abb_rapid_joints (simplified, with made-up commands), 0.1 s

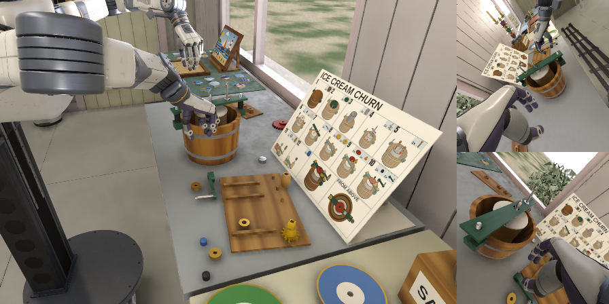R joints 109 49 -122 127 53 -50 70, 487 -135 926, 0 0 -100, 92 40 0, 36, tips 15 22 125, 23 72 126, 6 72 125, -10 40 66, -21 39 60. L joints 102 70 -98 112 110 -58 -25, 488 239 1012, 0 0 -100, -45 89 0, 35, tips 15 -22 125, 24 -72 126, 6 -71 125, -10 -40 66, -21 -39 60. Torso joints 667. Base. Camera 431 -895 1341, 15 83 -53, 98 -18 0
T_ROB_R: MoveAbsJ [109.3,49.1,-122.0,126.7,52.5,-50.0,70.5], v10, fine, tool0;
T_ROB_R: g_MoveTo 35.7;
T_ROB_R: Set_thumb [15.2,21.6,124.7];
T_ROB_R: Set_index [23.5,72.4,125.5];
T_ROB_R: Set_middle [6.3,72.3,125.0];
T_ROB_R: Set_ring [-9.9,40.1,66.2];
T_ROB_R: Set_little [-21.1,38.8,59.7];
T_ROB_L: MoveAbsJ [102.2,70.0,-97.7,112.0,110.4,-57.7,-25.3], v10, fine, tool0;
T_ROB_L: g_MoveTo 34.7;
T_ROB_L: Set_thumb [15.0,-21.9,124.8];
T_ROB_L: Set_index [24.0,-71.8,125.7];
T_ROB_L: Set_middle [6.5,-71.4,125.3];
T_ROB_L: Set_ring [-9.8,-40.2,66.3];
T_ROB_L: Set_little [-21.4,-39.1,59.7];
Set_torso [667.5];
Set_base [0.0,0.0,0.0];

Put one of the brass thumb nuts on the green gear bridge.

T_ROB_R: MoveAbsJ [107.8,55.8,-126.0,123.5,61.5,-35.1,40.4], v300, fine, tool0;
T_ROB_R: g_MoveTo 35.9;
T_ROB_R: Set_thumb [15.4,21.3,124.8];
T_ROB_R: Set_index [23.4,72.3,125.6];
T_ROB_R: Set_middle [6.3,72.6,125.0];
T_ROB_R: Set_ring [-9.5,40.1,66.1];
T_ROB_R: Set_little [-20.8,39.2,59.6];
T_ROB_L: MoveAbsJ [102.0,70.0,-97.8,112.0,110.2,-57.5,-25.3], v10, fine, tool0;
T_ROB_L: g_MoveTo 34.5;
T_ROB_L: Set_thumb [15.1,-21.9,124.8];
T_ROB_L: Set_index [24.0,-71.4,125.7];
T_ROB_L: Set_ring [-9.8,-40.2,66.4];
T_ROB_L: Set_little [-21.4,-38.7,59.7];
Set_torso [669.3];
